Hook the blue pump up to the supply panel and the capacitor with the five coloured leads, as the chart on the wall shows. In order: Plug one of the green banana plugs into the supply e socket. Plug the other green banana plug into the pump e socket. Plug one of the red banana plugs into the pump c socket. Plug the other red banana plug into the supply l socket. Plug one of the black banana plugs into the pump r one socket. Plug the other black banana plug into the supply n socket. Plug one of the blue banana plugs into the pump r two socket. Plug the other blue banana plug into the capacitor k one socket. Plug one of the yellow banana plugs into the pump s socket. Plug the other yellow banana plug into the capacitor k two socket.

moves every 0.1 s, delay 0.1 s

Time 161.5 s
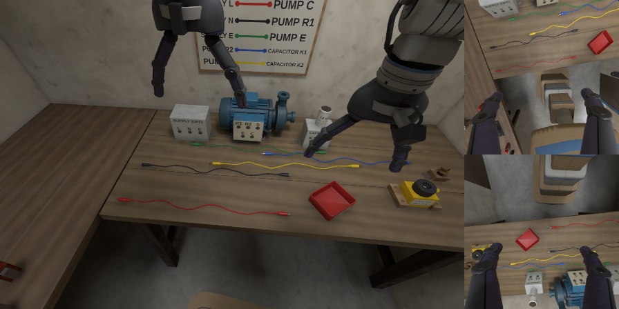C548 R553575311500600500403500523126t500426646i500574647e585495267 L485552326500600500597500477126t500575646i500426647e443484287 E513547

R500501499 L500501499
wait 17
Rt500501500i500499500 L499501499500499500500t500499500i500501500
R501503499t500512500i500488500 L498504499500494500500t500488500i500512500
R502506498501500500500 L497509500500487500500
R505510498t500510499i500490499 L495516501499477500500t500490500i500511500e492506510
R507513498502500500500t500507499i500490499 L494522502498468500500t500493500i500511500e489507512
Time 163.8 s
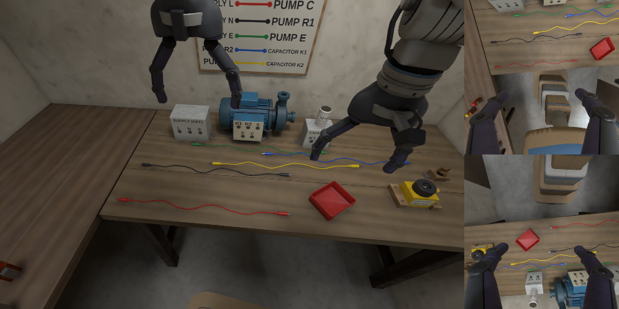C548 R554577311500600500403500523107t500438646i500561647e587496267 L483555327500600499600500497108t500562646i500438647e440485290 E513547

R509515498502500499500t500506500i500489500 L493525502498463500500t500494500i500511500e486510515
R509516498502500499500t500505500i500488500 L492526502499462499500t500495500i500511500
R509516498502500500500t500506500i500488498 L492526502499461499500t500494499i500511499
R509516498502500500500t500507500i500488494 L491526502498460499500t500493500i500511495e484515516
R509516498502500499500t500508500i500487488 L492526502499461499500t500492500i500512490e484514512
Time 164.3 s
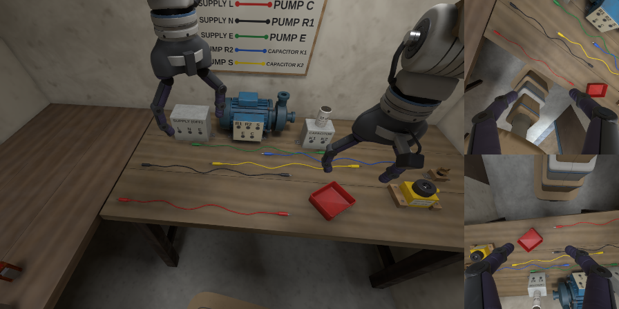C548 R559585311501600504403500523079t500448646i500543644e593500267 L480569329503600496577500564080t500552646i500456645e432493299 E513547

R509516498502500499500t500508499i500487486 L492526502499461499500t500492499i500513485e483517514
R509516498502500500500t500508496i500489490 L492526502499460498500t500492496i500511489e482519515
R509516498502500500500t500508492i500490495 L492526502499460498500t500492493i500510494
R509516498502500499500t500509490i500491499 L492526502500461498500t500492490i500510498
R509517498502500499500t500512488i500495500 L492527502500460498500t500488488
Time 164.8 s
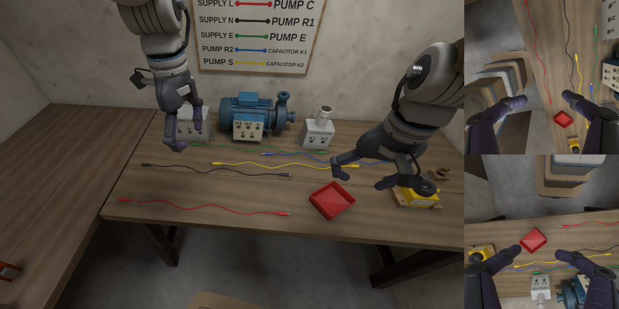C548 R564594310502600508403500523047t500462638i500525631e598504268 L475583331508600499514500599048t500538639i500474631e422503307 E513547

R509516498502500500500t500510492i500495500 L492526502500461498500t500490491i500506499
R510516498502500500500t500507496i500495500 L492526502500460498500t500492495i500505500
R509517497502500499500t500505499 L492526502501460498500t500495499i500504500e490516507
R509516498503500499500t500505500 L492526502501461498500t500495500
R509516498t500509500 L492527502501460498500t500493500
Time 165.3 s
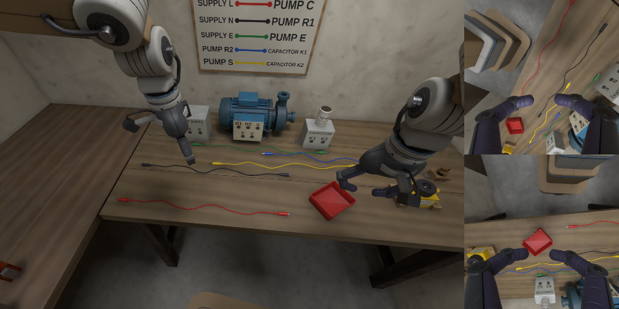C548 R569603310503599511403500523028t500475630i500518631e603509269 L471597333510599507443500582028t500526630i500482631e416513311 E513547

R509516498502500500500t500507498i500493497 L493526502501460499500t500495498i500503498
R509516498502500500500t500503500i500499500 L493526501502461499500t500490496i500513493
R509515498502500499500t500504497i500491496 L493524501502464499500t500499500i500503499
R506511498t500500501i500503501 L495518501501472499500t500494498i500510496e505509504
R504507499501500500500t500500501 L497512500501482500500t500502502i500493504
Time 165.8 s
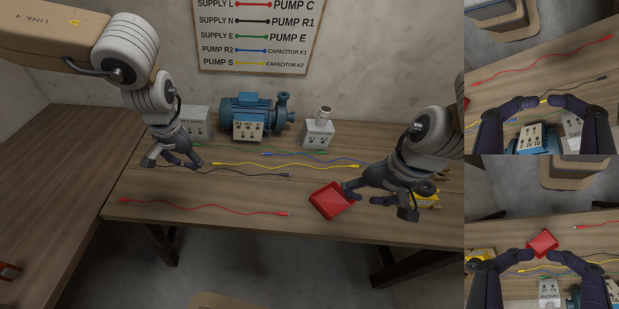C548 R574610309504599514403500523014t500482629i500513628e607514269 L468610334505599514405500530011t500517628i500489627e416521315 E513547

R502504499 L498506499501491500500
L499502499
Li500496501
hold
hold
hold
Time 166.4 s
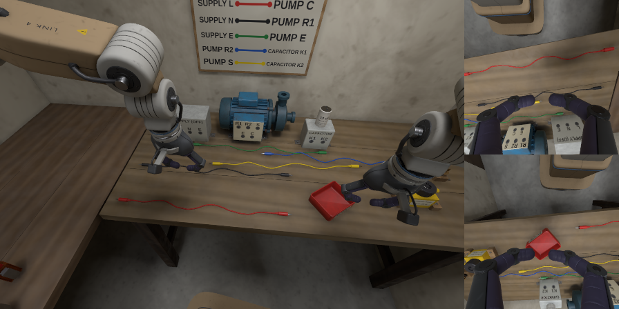C548 R574611309503599515403500523020t500482630i500518630e607514269 L467611334504599515403500523020t500519630i500482631e417522315 E513547

hold
hold
hold
R500501498 L500501498
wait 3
E492496
E473485
E453474
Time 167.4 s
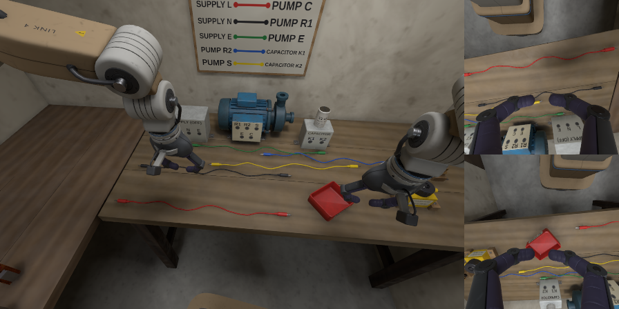C547 R572612312503599515402500519020t500482630i500518630e606515272 L464612333503599515402500519020t500519630i500482631e414522312 E511546

E446470
E458477
hold
hold
hold
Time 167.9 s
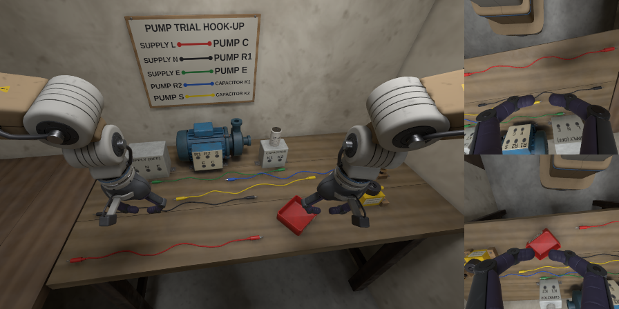C540 R554614324500599515400500500020t500482630i500518630e595517292 L444614323500599515400500500020t500519630i500482631e399524293 E500540

hold
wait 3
B504497502
B510493505
B518487509
B526482512
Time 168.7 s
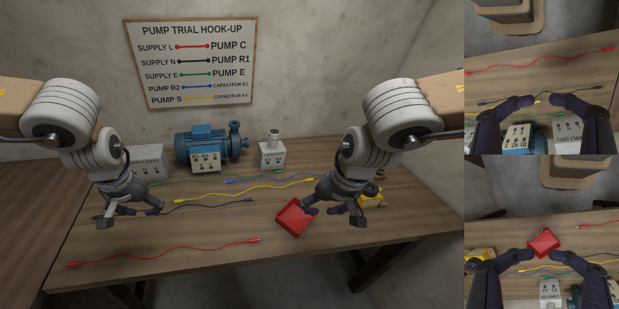C540 R554614324500599515400500499020t500482630i500518630e596517294 L444614323500599515400500499020t500519630i500482631e400524294 E500540

B532478515
B535476517
B539474519
B540473519
B538474518
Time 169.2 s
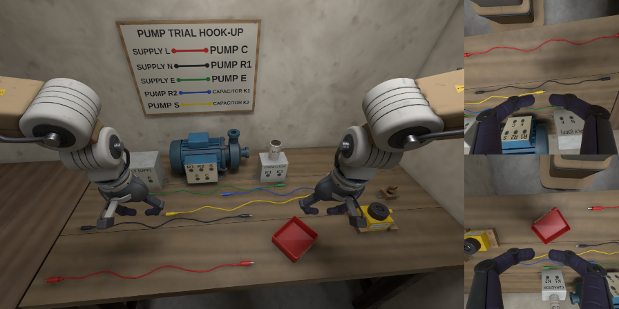C540 R554614324500599515400500499020t500482630i500518630e596517295 L444614323500599515400500499020t500519630i500482631e400524294 E500540

B536476517
B531479515
B526482512
B520486509
B512492505
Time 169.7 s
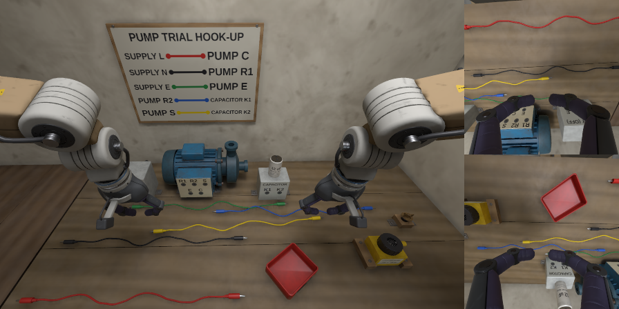C540 R554614324500599515400500499020t500482630i500518630e595517293 L444614323500599515400500499020t500519630i500482631e399524293 E500540

hold
hold
hold
L500501500
hold
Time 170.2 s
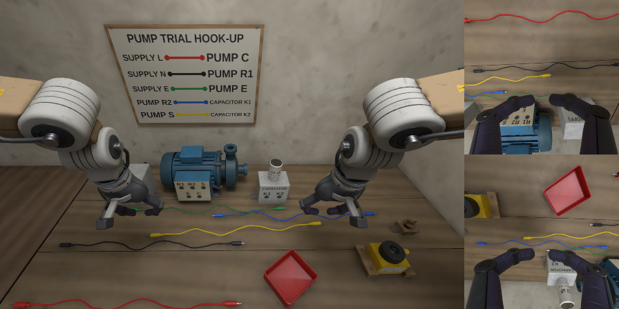C540 R554614324500599515400500499020t500482630i500518630e595517292 L444614323500599515400500499020t500519630i500482631e399524292 E500540

hold
L497503503
L492507508501500500500
L486513516502500500500
L480519525503500500500
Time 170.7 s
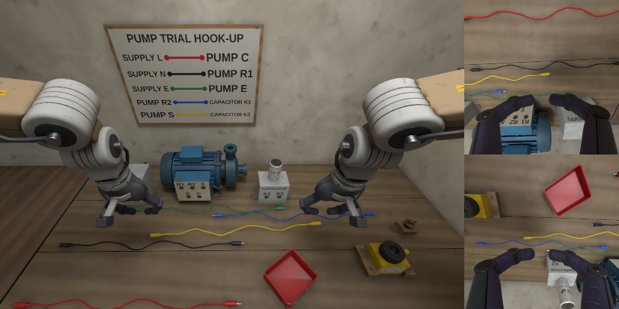C540 R554614324500599515400500499020t500482630i500518630e595517292 L441616326500599516400500499020t500519630i500482631e398527292 E500540

L474524533504500500500
L469528538504500500500
L468531539504500500500
L469531537504500500500
L474530531504500500500
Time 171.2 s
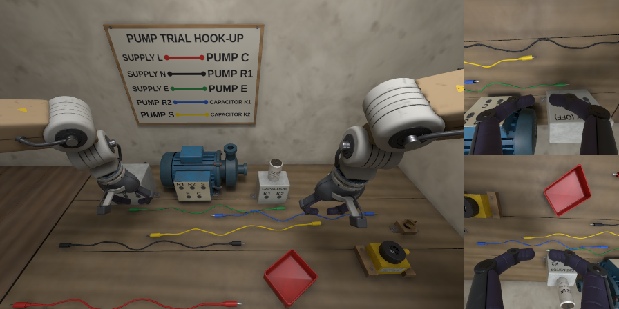C540 R554614324500599515400500499020t500482630i500518630e595517292 L426630345500598521400500499020t500519630i500482631e395538294 E500540

L480527524e508517506
L484527520503500501500
L487525517
L490521512
L495513508
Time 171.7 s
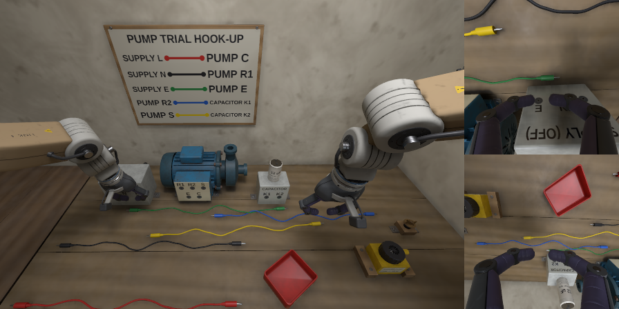C540 R554614324500599515400500499020t500482630i500518630e595517292 L416646357500597524400500499020t500519630i500482631e401548297 E500540

L498506503
L500502500501500500500
hold
hold
L499506499
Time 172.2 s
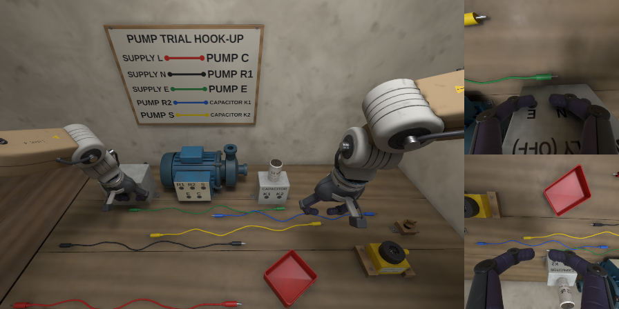C540 R554614324500599515400500499020t500482630i500518630e595517292 L415647359500597525400500499020t500519630i500482631e401550297 E500540

L498512499
L498517499
L498520499
L499519499
L499516497
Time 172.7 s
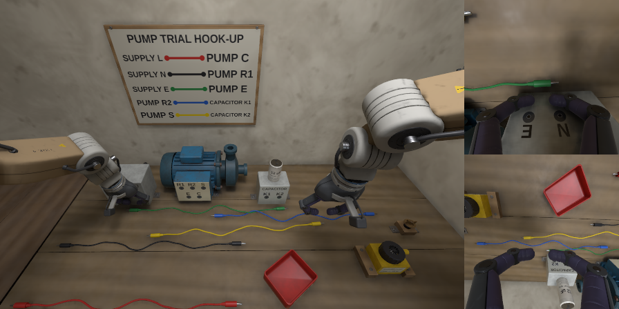C540 R554614324500599515400500499020t500482630i500518630e595517292 L414655359500597525400500499020t500519630i500482631e403556297 E500540

L500510490e493509497
L500505484
L501502481
L500501479
L500501479
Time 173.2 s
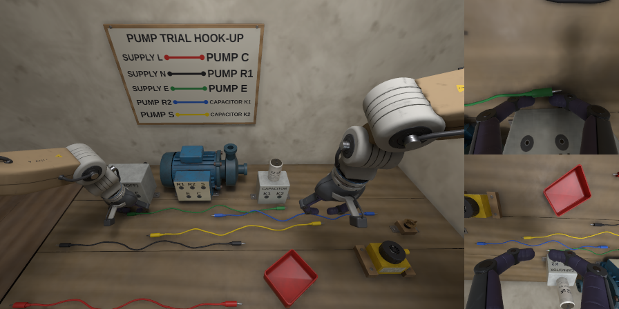C540 R554614324500599515400500499020t500482630i500518630e595517292 L414658351499597525400500499020t500519630i500482630e396557294 E500540

L500500479
L500498481500497500500t500500501i500499501
L501494485500491499500
L501485492500483499500
L501479498499476500500
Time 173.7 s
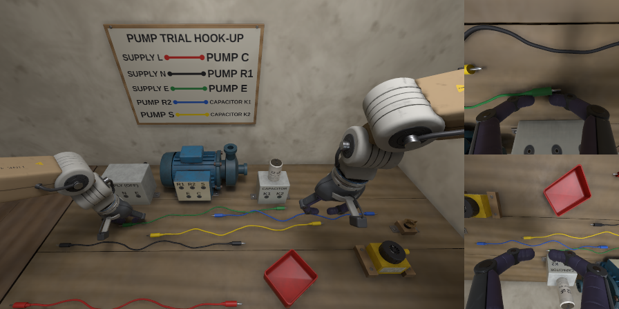C540 R554614324500599515400500499020t500482630i500518630e595517292 L414656343498597525400500490021t500519631i500482631e390554291 E500540

L501480501499471500500e513490509
L502486501499470500500
L503492499498470500500
L503495498498469499500
L503497497498470499500
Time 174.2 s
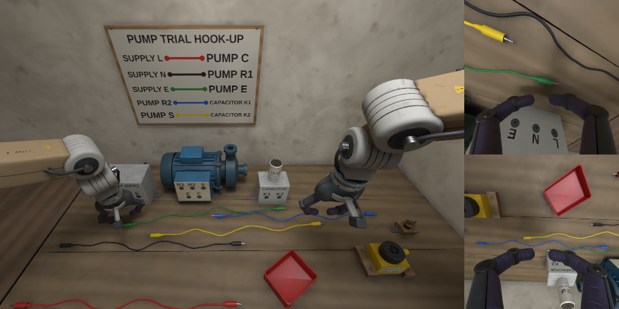C540 R554614324500599515400500499020t500482630i500518630e595517292 L415648343485597517424500435021t500519631i500482631e397553295 E500540

L502499497499470499500e517502508
L503501497499470498500
L503501498499471498500
L502501497499471498500
L502501497499470498500
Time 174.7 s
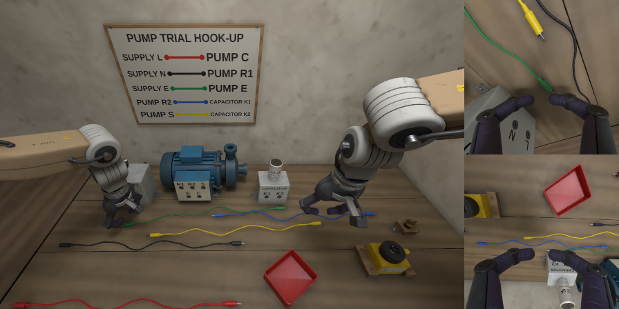C540 R554614324500599515400500499020t500482630i500518630e595517292 L416647342482598507464500407021t500519631i500482631e404555298 E500540

L503501497500470498500
L502501497500471498500e511499503
L501501497500477498500
L501500498500485499500e506494501
L501500498500492499500
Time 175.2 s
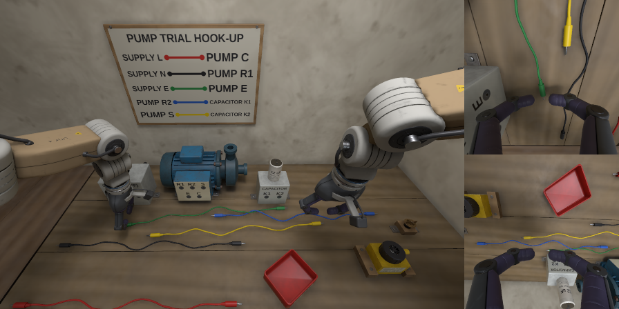C540 R554614324500599515400500499020t500482630i500518630e595517292 L417647341485599498513500401021t500519631i500482631e409555299 E500540

L500500499500497500500
L500501499
hold
hold
L498504499
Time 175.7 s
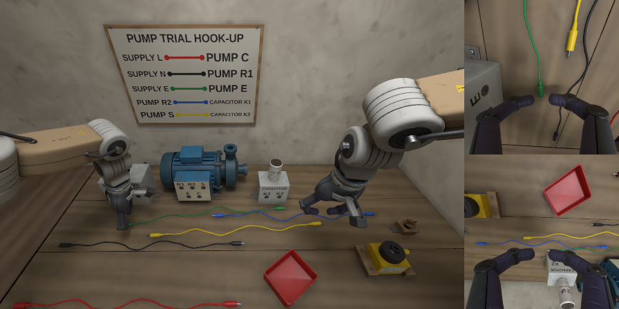C540 R554614324500599515400500499020t500482630i500518630e595517292 L417647341485599497518500402021t500519631i500482631e410554299 E500540

L496508499
L494515499
L493521499
L496521499
L499516499
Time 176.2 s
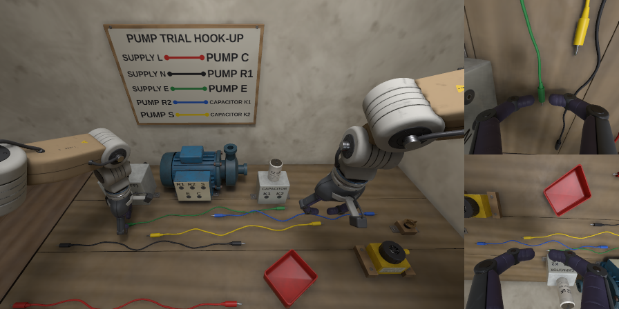C540 R554614324500599515400500499020t500482630i500518630e595517292 L415656341485599497518500402021t500519631i500482631e411560299 E500540

L500511499
L500509499
hold
Li500500501
hold
hold
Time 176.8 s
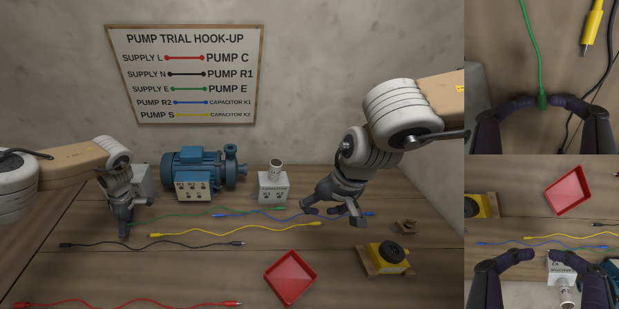C540 R554614324500599515400500499020t500482630i500518630e595517292 L415658341485599497518500402020t500518629i500482630e413562299 E500540

Lt500496501i500504501
hold
Li500504501
Lt500498501i500504501
L500504498t500498501
Lt500498501i500504501
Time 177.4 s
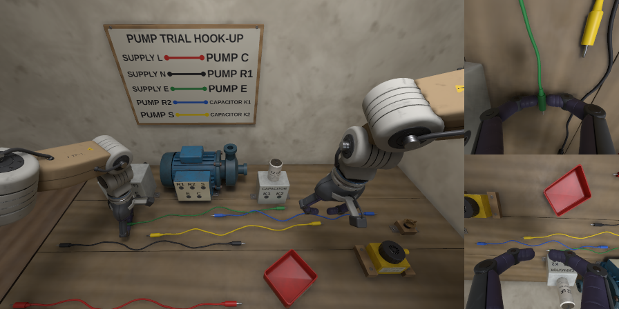C540 R554614324500599515400500499020t500482630i500518630e595517292 L415658341485599497518500402010t500514629i500487629e413562299 E500540

Lt500501500i500502500
Lt500497498i500508496
Lt500492495i500514492
Lt500491496i500514492
Lt500490496i500514493
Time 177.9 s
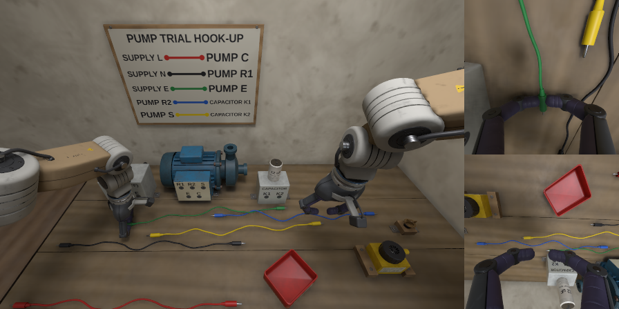C540 R554614324500599515400500499020t500482630i500518630e595517292 L415659341485599497518500402006t500513627i500490628e413562299 E500540

hold
hold
L500497498t500486492i500521486
L500491498t500482489i500526481
L501484498t500481488i500528479
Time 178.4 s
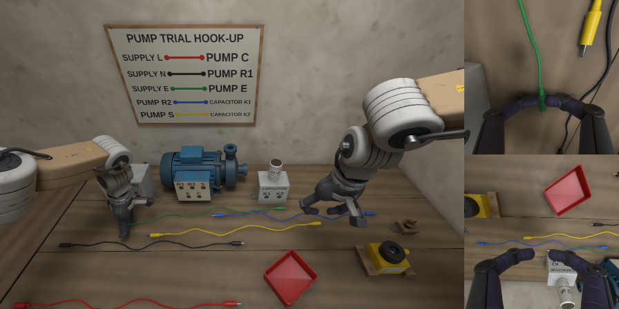C540 R554614324500599515400500499020t500482630i500518630e595517292 L415657341485599497518500402005t500511628i500490629e411561299 E500540

L504480497t500485490i500525483
L507474496t500488493i500521487
L509469495t500492495i500516491e493475500
L508461495502505502500t500491495e493464502
L508454495503510504500t500489493i500519488e494458498
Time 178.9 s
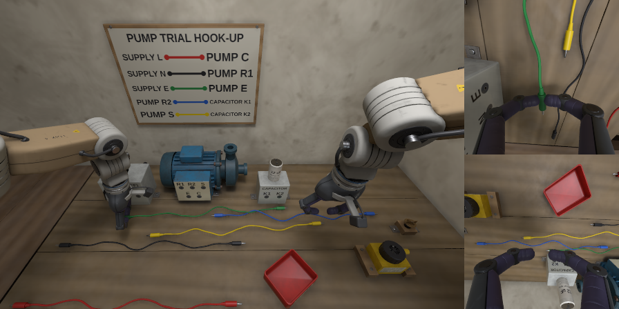C540 R554614324500599515400500499020t500482630i500518630e595517292 L418641339484599499515502401005t500511629i500490630e406548299 E500540

L506452496504513505500t500487491i500522485e498456497
L505453497505515506500t500485489i500524481e499459495
L504452498506516506500t500483488i500526479e500457492
L503455498506515505500t500481486i500528476e498461489
L503454499506515505500t500483487i500527478e498461486
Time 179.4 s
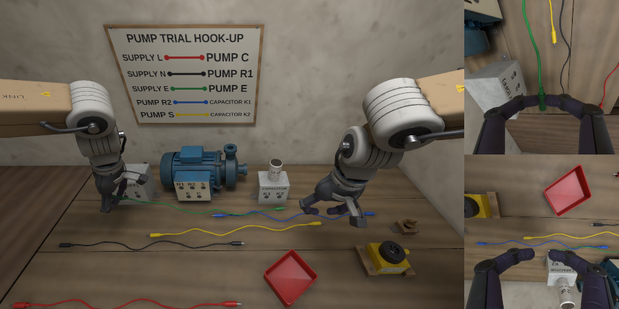C540 R554614324500599515400500499020t500482630i500518630e595517292 L421614339476596516487513402004t500511629i500490630e404525295 E500540

L502457499506515504500t500483487e498464485
L503456499507515504500e495467482
L502457499507515503500t500486491i500523483e492472481
L502457499507515503500t500490494i500519488e490475479
L502456499508515503500t500492495i500514491e491471475
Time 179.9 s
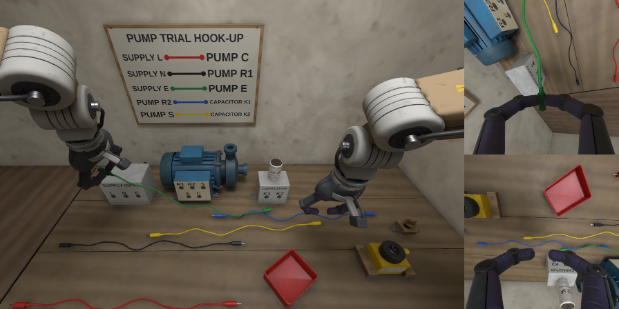C540 R554614324500599515400500499020t500482630i500518630e595517292 L422590339477591535459524412005t500511629i500490630e400508284 E500540

L502456499508515502500e490473473
L501458499507515501500e486481473
L501458499508515500500e483487473
L502457499508515500500
L501456499508514500500
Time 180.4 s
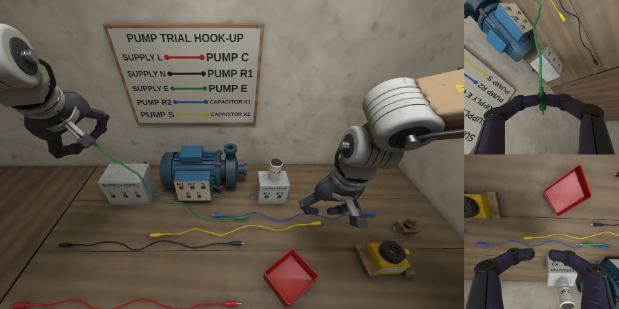C540 R554614324500599515400500499020t500482630i500518630e595517292 L423564340490583555434536434005t500511629i500490630e392497269 E500540

L501456500508514499500
L501457500508514498500
L501457500508514498500
L501456500508514498500
L501457500507514497500
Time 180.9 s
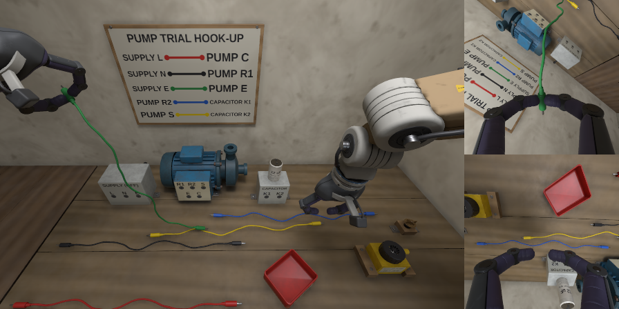C540 R554614324500599515400500499020t500482630i500518630e595517292 L424542341507575566422545457005t500511629i500490630e382497257 E500540

L501458500507514496500
L501458500507513496500t500490493i500518488
L501460499506512496500t500488492i500520485
L502463499506511496500t500486490i500523482
L501474500504508497500t500484489i500525480
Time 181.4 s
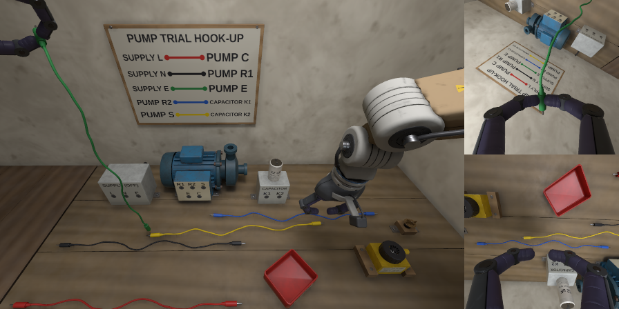C540 R554614324500599515400500499020t500482630i500518630e595517292 L425519341528565570418555482005t500511629i500490630e378498252 E500540

L501484500503505498500t500482487i500528477
L501493499i500529476
hold
L500501499500500500500
L500501499
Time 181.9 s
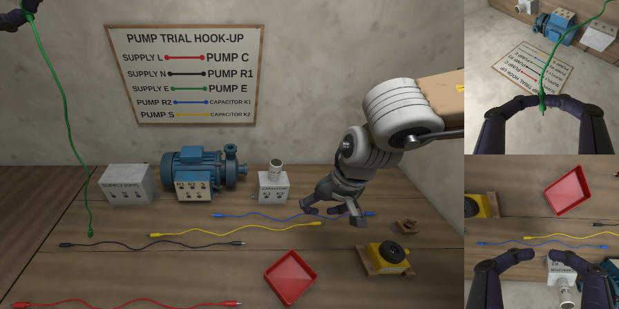C540 R554614324500599515400500499020t500482630i500518630e595517292 L425514341533563571418557488004t500511629i500490630e378498252 E500540

hold
hold
hold
hold
hold
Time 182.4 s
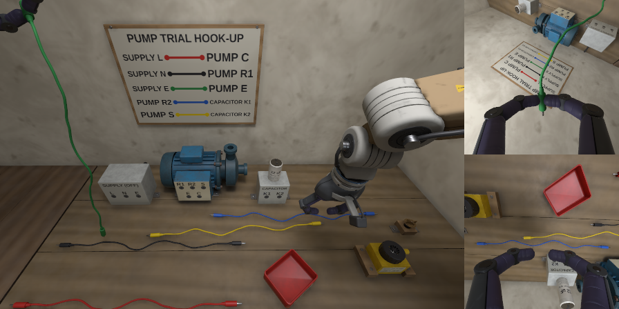C540 R554614324500599515400500499020t500482630i500518630e595517292 L425515341533563570419557487004t500511629i500490630e378498252 E500540

hold
hold
hold
hold
hold
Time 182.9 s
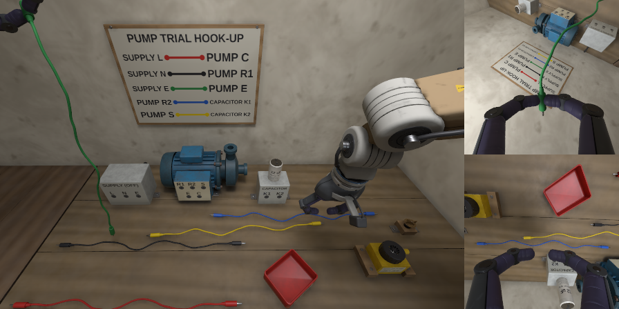C540 R554614324500599515400500499020t500482630i500518630e595517292 L425515341533563570419557487004t500511629i500490630e378498252 E500540

hold
hold
hold
hold
hold
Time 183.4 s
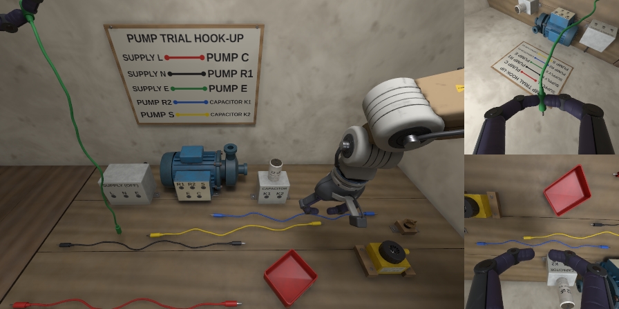C540 R554614324500599515400500499020t500482630i500518630e595517292 L425515341533563570419557487004t500511629i500490630e378498252 E500540

B500502500
B498510500
B495521500
B493532501
Lt500483488i500527477 B491542501
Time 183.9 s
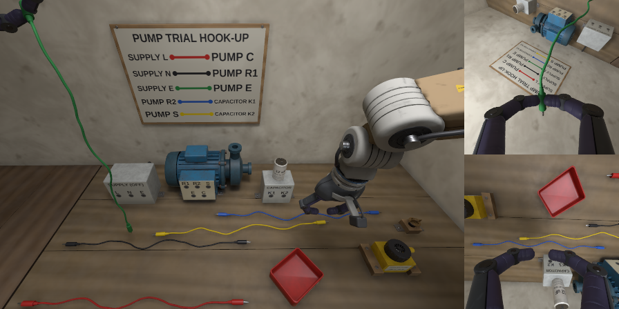C540 R554614324500599515400500499020t500482630i500518630e595517292 L425514341533563571418556487004t500511629i500490630e378498251 E500540

Lt500486491i500523482 B489549501
Lt500489493i500519486 B489552501
Lt500492496i500514491 B489553501
B489552500
Li500515490 B490545500
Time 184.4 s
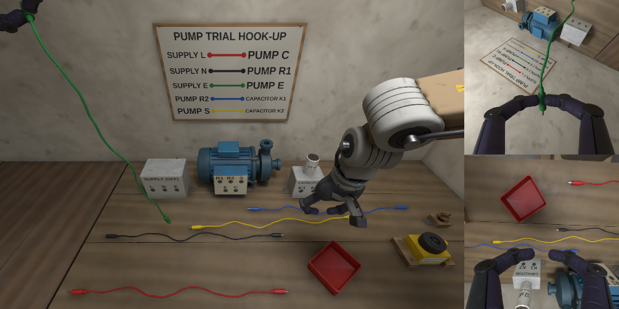C540 R554614324500599515400500499020t500482630i500518630e596517292 L425515341533563570419557487005t500512630i500490630e379498252 E500540

B491539501
B494528501
B496517500
hold
hold
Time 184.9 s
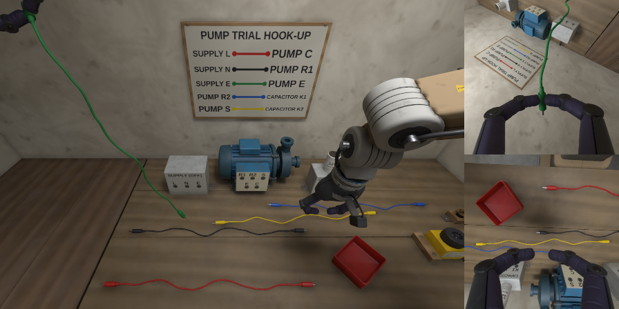C540 R554614324500599515400500500020t500482630i500518630e596517292 L426515342533563570419557487005t500512630i500490630e379498252 E500540

hold
hold
hold
hold
R501501499
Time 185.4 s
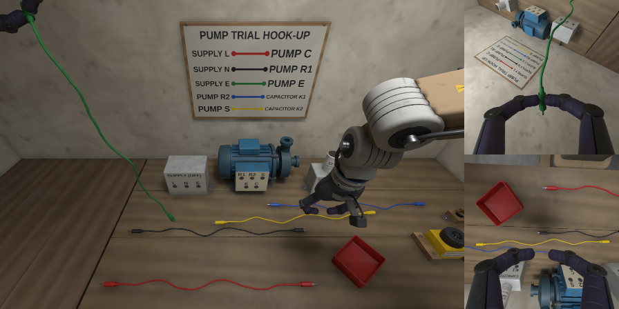C540 R554614324500599515400500499020t500482630i500518630e595517292 L425515341533563570419557487005t500512630i500490630e378498252 E500540

hold
hold
R504501498500504500500 L507500498500501500500
R509502497500508500500 L514500497500501499500
R517504495500515500500 L525501497499502498500
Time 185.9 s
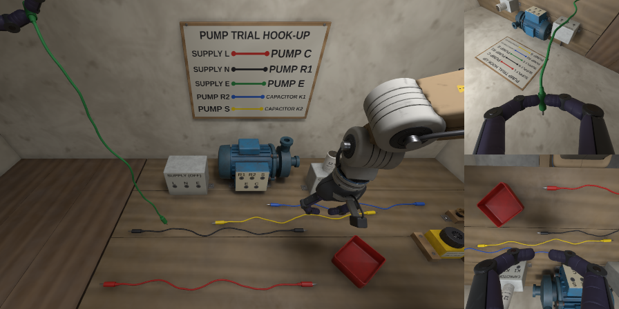C540 R556614323501599515400500508020t500482630i500518630e596518292 L429515341534563570419557488005t500512630i500490630e379498252 E500540

R523506493500521500500 L536501496499504497500
R527507492500525500500 L549500494499506496500
R528507491500526500500 L557500493498506495500e518491513
R530506491500527500500 L562501493498507495500e522489515
R530506492500527500500 L564501493498507495500t500489493i500517488
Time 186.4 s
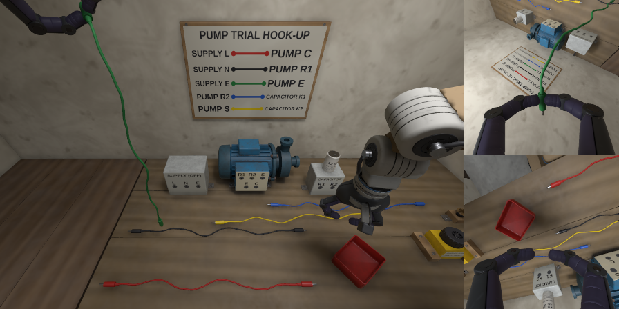C540 R572617319507599513415500553020t500482630i500518630e605521288 L458515339546562564422563494005t500512630i500490630e387494259 E500540

R527506492500526499500 L562502493498507495500t500487491i500520485
R524506492500524499500e510503494 L561502493498508495500t500485490i500523482
R518504494500517500500e507502495 L561503493498508494500t500484489i500525480
R512503496500511500500e506500496 L561504494499508494500t500482487i500528476
R506502498e502501499 L557505494499508494500t500482486i500529475
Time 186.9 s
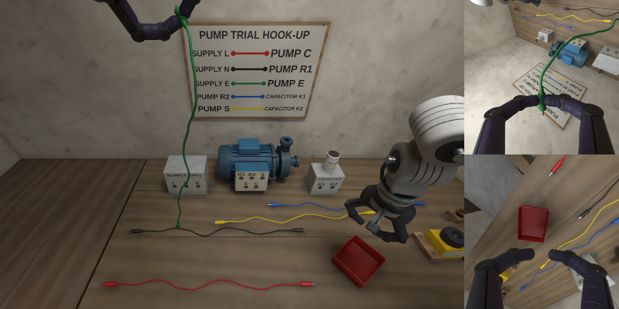C540 R581619317511599509437500577020t500482630i500518630e611522285 L489516336558560555428569501004t500511629i500490630e403491270 E500540

L554507494499509495500
R499501499500500500500 L552507495499509495500
L552508495499508494500e530505516
L551509495499508495500
L549510494499508495500
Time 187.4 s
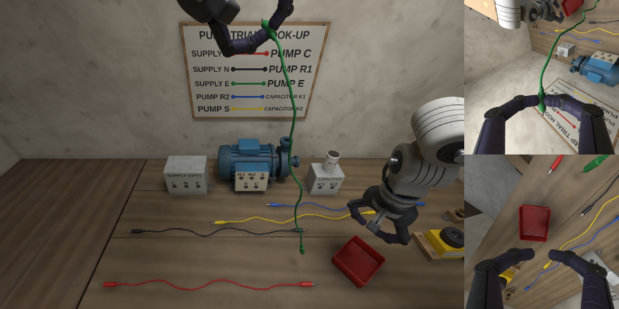C540 R582620316512599509438500578020t500482630i500518630e611522285 L519520333571556543435575510004t500511629i500490630e420493279 E500540

L546515495499507496500
L541520495499505498500
L527524496499503500500
L514528497499501501500
R499500499 L504530499500499503500t500483488i500527477e506507506
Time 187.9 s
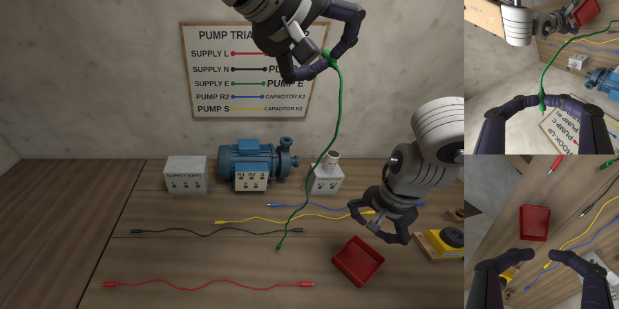C540 R582620316512599509438500578020t500482630i500518630e611522285 L537531331575555536437577513004t500511629i500490630e433499285 E500540

L497532498500498504500t500486491i500523482e503504504
L492530497500498505500t500490494i500519487
L487529497500497506500t500493496i500515490
L484527496499497508500
L482526495499497508500
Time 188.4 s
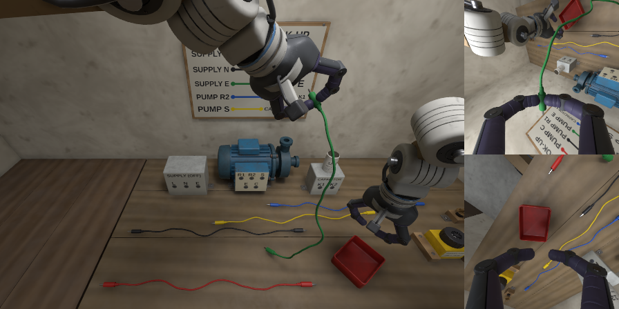C540 R582620316511599509438500578020t500482630i500518630e611522285 L533547331567563539429570509005t500512629i500491630e433501287 E500540

L480524494499497508500
L477525494498497509500
L472527494498496511500e498495495
L467530492497495513500
L465530491496494514500t500490494i500516489
